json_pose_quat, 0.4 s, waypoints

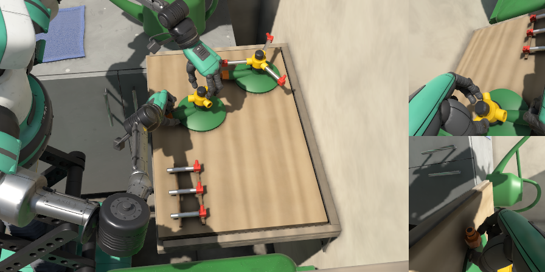R 415 144 38, 63 21 -75, -32 95 0, 9, tips 15 32 123, 15 68 125, 6 45 62, -10 43 56, -22 42 51. L 495 176 117, 0 0 -100, -76 65 0, 35, tips 15 -22 125, 24 -72 125, 6 -72 125, -10 -40 66, -21 -39 60. Base. Camera 436 -788 1191, 4 60 -80, 100 -6 1
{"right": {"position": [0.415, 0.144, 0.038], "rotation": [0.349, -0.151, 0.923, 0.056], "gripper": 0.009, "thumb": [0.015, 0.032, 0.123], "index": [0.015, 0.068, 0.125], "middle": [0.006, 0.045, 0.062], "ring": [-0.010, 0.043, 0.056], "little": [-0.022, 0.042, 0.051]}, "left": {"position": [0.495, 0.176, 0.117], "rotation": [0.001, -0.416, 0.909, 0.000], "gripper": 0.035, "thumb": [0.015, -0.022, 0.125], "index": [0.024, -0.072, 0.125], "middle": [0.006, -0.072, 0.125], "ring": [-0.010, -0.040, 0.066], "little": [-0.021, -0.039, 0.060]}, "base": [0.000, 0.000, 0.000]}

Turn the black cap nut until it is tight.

{"right": {"rotation": [0.348, -0.151, 0.923, 0.057], "gripper": 0.000, "thumb": [0.016, 0.049, 0.118], "index": [0.018, 0.051, 0.120], "middle": [0.006, 0.044, 0.063], "ring": [-0.011, 0.043, 0.056], "little": [-0.021, 0.041, 0.051]}, "left": {"position": [0.493, 0.175, 0.118], "rotation": [0.003, -0.670, 0.742, -0.003], "thumb": [0.015, -0.021, 0.125], "index": [0.023, -0.071, 0.125], "middle": [0.006, -0.073, 0.125], "little": [-0.022, -0.039, 0.059]}}
